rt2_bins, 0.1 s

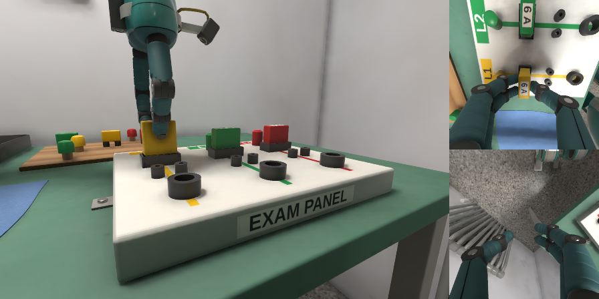R 429 -305 161, -1 2 -100, 1 100 2, 34, tips 0 -26 145, 12 25 146, -12 25 147. L 413 168 81, 1 1 -100, -76 -65 -1, 12, tips 0 15 145, 12 -14 146, -12 -14 147. Base. Head 14 12. Camera 178 23 103, 95 24 -20, 25 -97 0

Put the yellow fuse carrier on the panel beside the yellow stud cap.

0 128 128 128 128 128 128 186 128 128 128 128 128 128 128 128 128 128 128 126 128 128 128 255 128 128 128 128 128 128 128 128 128 128 128 128 128 128
